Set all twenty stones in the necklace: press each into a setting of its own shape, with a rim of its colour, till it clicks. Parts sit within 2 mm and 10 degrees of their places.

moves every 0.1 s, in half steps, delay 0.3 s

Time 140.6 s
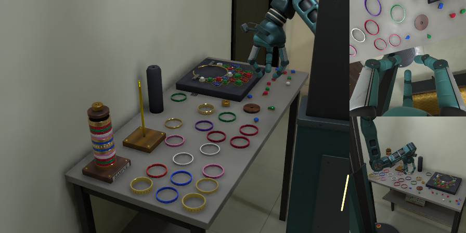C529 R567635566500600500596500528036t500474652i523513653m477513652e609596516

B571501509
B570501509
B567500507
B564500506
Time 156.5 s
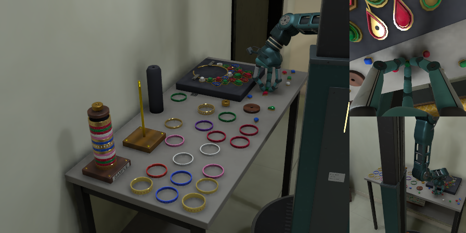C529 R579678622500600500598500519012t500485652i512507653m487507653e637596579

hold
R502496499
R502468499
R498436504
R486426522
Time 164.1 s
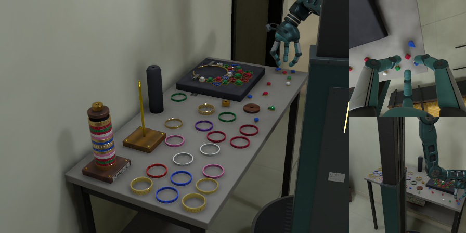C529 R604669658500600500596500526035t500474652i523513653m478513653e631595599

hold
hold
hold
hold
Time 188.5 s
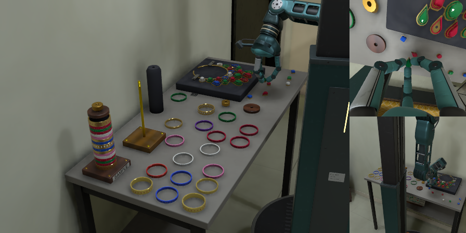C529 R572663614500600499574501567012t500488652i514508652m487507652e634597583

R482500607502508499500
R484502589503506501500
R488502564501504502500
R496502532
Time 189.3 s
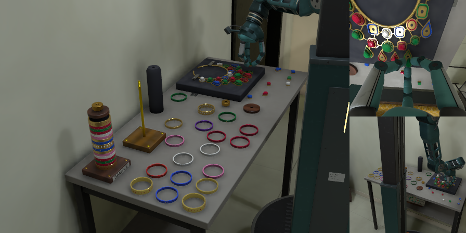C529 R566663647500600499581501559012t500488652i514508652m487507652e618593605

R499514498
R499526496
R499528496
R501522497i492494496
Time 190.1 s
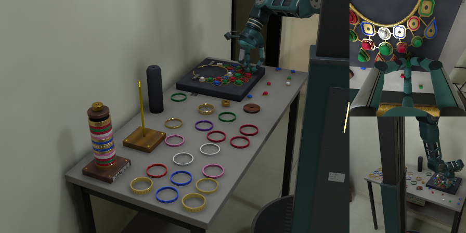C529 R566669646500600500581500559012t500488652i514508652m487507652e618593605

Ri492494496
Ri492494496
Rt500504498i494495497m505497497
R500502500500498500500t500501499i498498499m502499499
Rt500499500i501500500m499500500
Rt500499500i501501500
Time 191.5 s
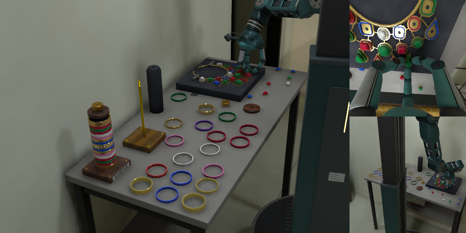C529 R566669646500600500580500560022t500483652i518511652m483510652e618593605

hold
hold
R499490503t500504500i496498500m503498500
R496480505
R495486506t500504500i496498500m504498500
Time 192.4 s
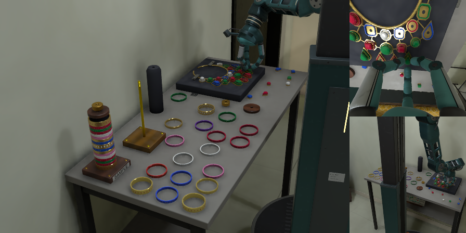C529 R566666647500600500580500560014t500485652i513508652m487508652e617592606

R502504499t500504500i496498500m504498500
R502510499t500504500i496498500m504498500
R503518498t500504500i496498500m504498500
R502522496t500504500i496498500m503498501
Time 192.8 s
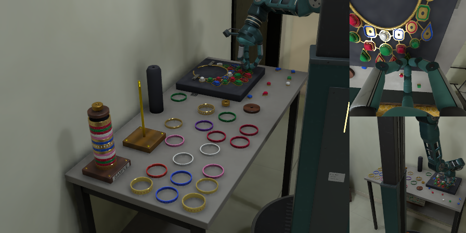C529 R565666647500600500580500560005t500490652i509505652m490506652e617592606

R501528497t500504500m503498501
R501532497t500502499i497498498m501500501
R499534498t500514492i482490488m513493492
R499534498t500517490i478487484m517490489
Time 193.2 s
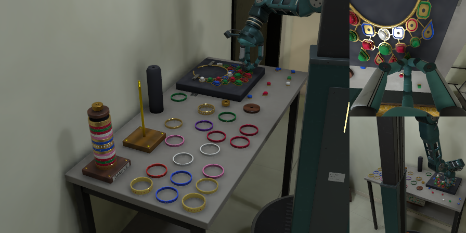C529 R566667647500600500580500560000t500492654i508504654m494503651e617592606

Rt500512494i483490490m512493495
Rt500507497i489494494m506496499
Ri490494495
R498528497m505497499
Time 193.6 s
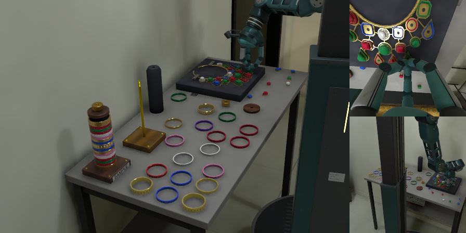C529 R566667647499600500580500560000t500493653i507504653m494503649e617592606

R496508501t500501498i496498496m500500501
R494484499499496498500t500489499i507504498m490505502
R500474486499486498500t500482500i515509499m484509502
R509470467500474500500m486508501
R521482439498458501500t500491500i510506501
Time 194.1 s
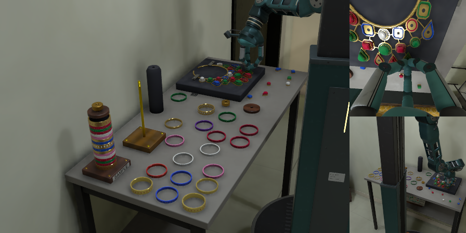C529 R566666647500600500580500560002t500490652i508504652m492505651e617593606

R528492417498444501500t500497500
R529500412500438500500
R528502413500434500500
R527510413500432500500
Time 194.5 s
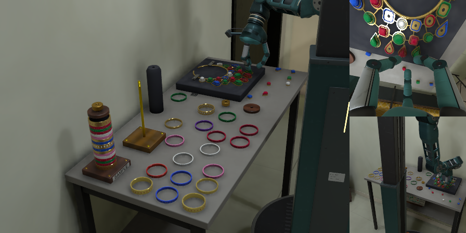C529 R568662638500600500564500577033t500475652i521512653m479512652e619594602

R526518419499432498500
R520530440499448498500
R510538469498466501500
R505528489498484501500
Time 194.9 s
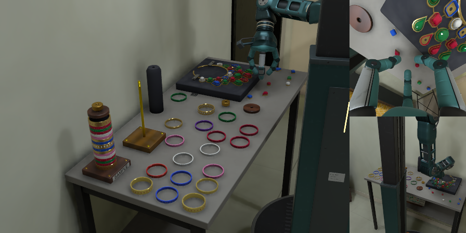C529 R574664619500600500520500598035t500474653i522513653m478513652e625596592

hold
R498502501499500498500
hold
hold
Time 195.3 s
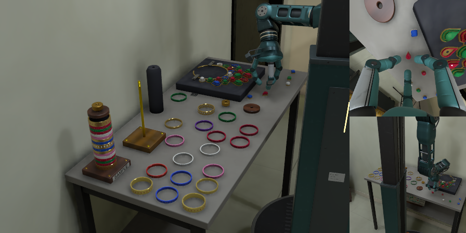C529 R576669613499600500498500600035t500474653i522513653m478513652e626596590

hold
hold
hold
hold
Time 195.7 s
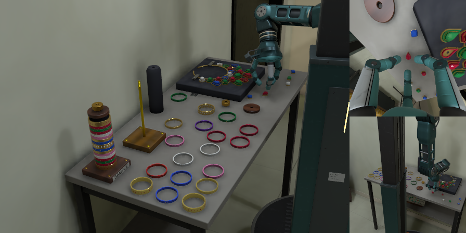C529 R577669613500600499498501600035t500474653i522513653m478513652e625596590

R499516503501510502500t500505500i495497500m503498501
R499534503503518501500
R501538502t500505500i495497500m504498500
R500532500500504500500t500505500i495497500m505497500
R500522500t500505500i495497500m505497500
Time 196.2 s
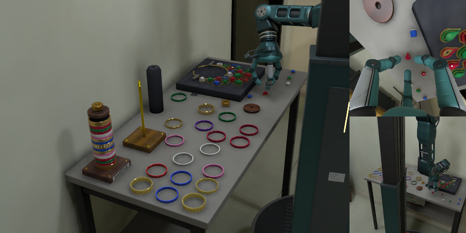C529 R576672613500600500502500600031t500477653i520512653m479512653e626596590

R500514500t500505500i495497500m505497500
R500508500t500505500i495497500m505497500
Rt500505500i495497500m505497500
Rt500503499i496498498m504498498
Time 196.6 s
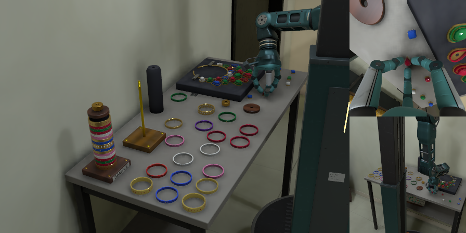C529 R576677613500600500506500600019t500482653i515509653m484509653e625596591

Rt500505496i492495495m508496495
Rt500507496i491495494m509495494
hold
Rt500506497m508496496
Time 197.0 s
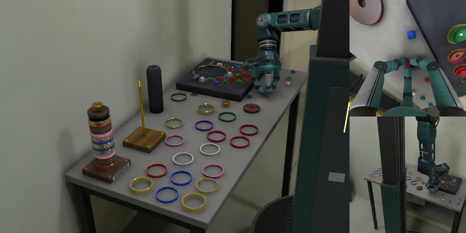C529 R576678613500600500506500600014t500485654i513507654m486508654e624596591

hold
R502498499
R502478499500502500500
R500456500500510500500
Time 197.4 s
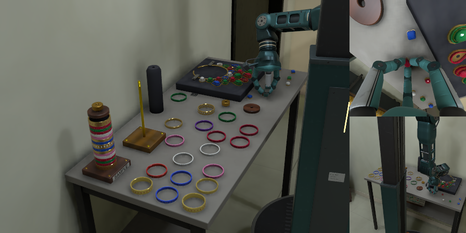C529 R576678613500600500506500600012t500485652i512507652m487507652e624596591

R496444505500532500500
R488444511500554500500
R478454520500564500500
R469464529500568500500
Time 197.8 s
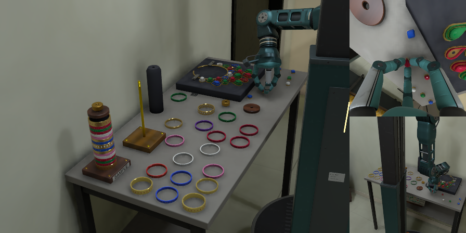C529 R576672614500600500512500599012t500485652i512507652m487507652e627596589

R460478537500568500500
R457490540500568500500
R455498541498568501500
R457500540501566502500
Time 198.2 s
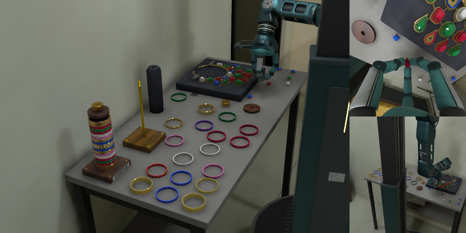C529 R571663618500600500556499583012t500485652i512507652m487507652e628596589

R466502531501554502500
R476502521501536502500
R488502511501518502500
hold
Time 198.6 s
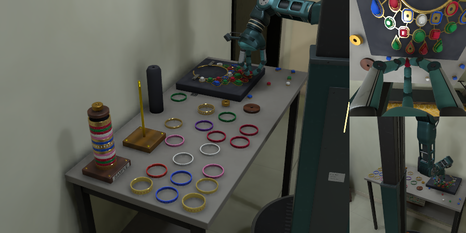C529 R562662627500600500588500547012t500485652i512507652m487507652e625596591

hold
hold
R500500500500500500500
hold
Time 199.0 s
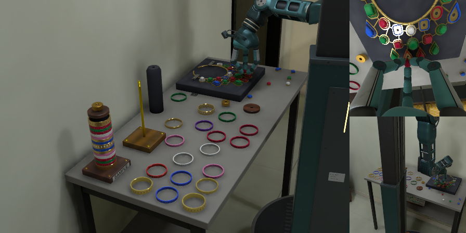C529 R559663629500600500593500536012t500485652i512507652m487507652e625596592

hold
R501514502
R503528501
R503530501
R500522500
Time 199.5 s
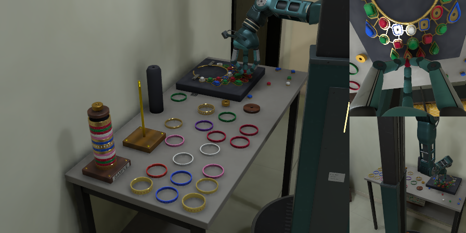C529 R559663629500600500593500536012t500485652i512507652m487507652e625596592

R500516500
R500510500
R500506500
hold
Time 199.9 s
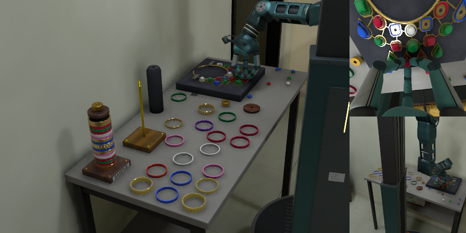C529 R559669629500600500593500536012t500485652i512507652m487507652e624596592

hold
R500502500500498500500t500503499i496497498m504498498
Rt500501500i499500500m501500500
Rt500499500i501500500m499500500
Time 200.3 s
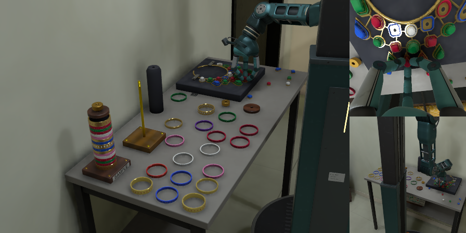C529 R560670629500600500593500536012t500485652i512507652m487507652e624596592

Rt500498500i501501500m499501500
Rt500498500i502501500m498501500
R500500500t500498500m498501500
R500494500i502501500
R500488500i502501500
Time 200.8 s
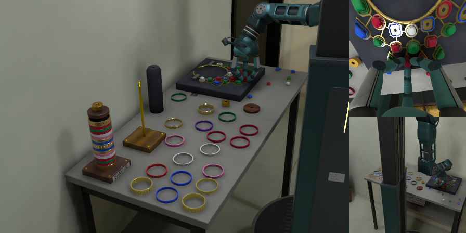C529 R560670629499600500593500537017t500483652i514508653m485508652e624596593

hold
Rt500499500
hold
hold
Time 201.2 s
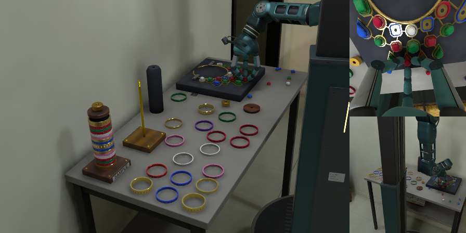C529 R559668629499600500593500537020t500482652i516509653m484509652e624596592

R498490501t500505500i495497500m504497500
R497482502
R495486503t500505500i495497500m505497500
R495496503t500505500i495497500m505497500
Rt500505500i495497500m505497500
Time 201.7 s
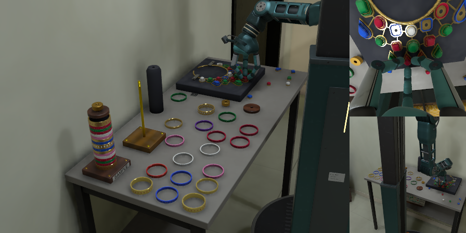C529 R559667629499600500593500537016t500484653i514508653m486508653e624596592

Rt500505500i495497500m505497500
Rt500505500i495497500m505497500
R500502500t500505500i496498499
R500510500t500509496i488493493m511493493
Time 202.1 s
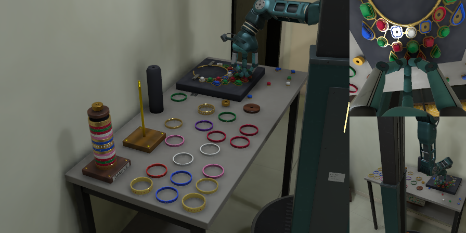C529 R559666630500600500593500537002t500491653i508504653m492505653e623596593

R502518499t500505497i492495496m507496496
R502524499t500505497
R503528501
R501530502
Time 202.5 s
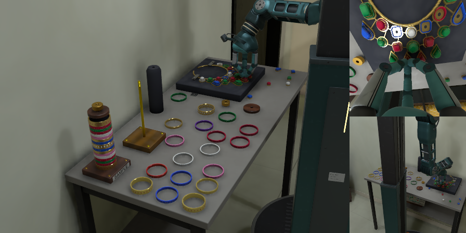C529 R559666630500600500593500537000t500493653i506504654m494504653e623596593

R501532502t500507497i489494494m509495497
R501532502
hold
hold
